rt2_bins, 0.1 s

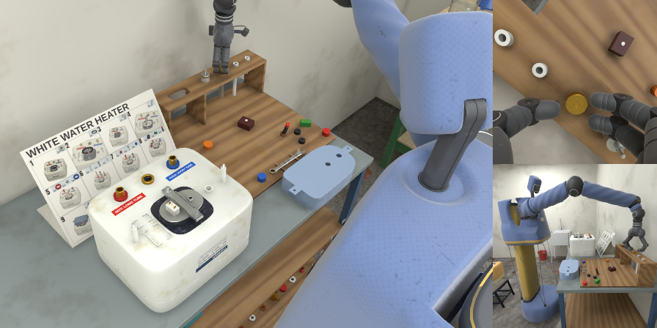R 1001 -427 184, 0 0 -100, -69 73 0, 36, tips 0 -30 158, 15 28 160, -15 28 160. Base. Camera -83 527 1113, 50 -51 -70, -67 -74 7

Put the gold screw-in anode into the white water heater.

0 128 128 124 128 128 128 195 128 128 128 128 128 128 128 128 128 128 128 128
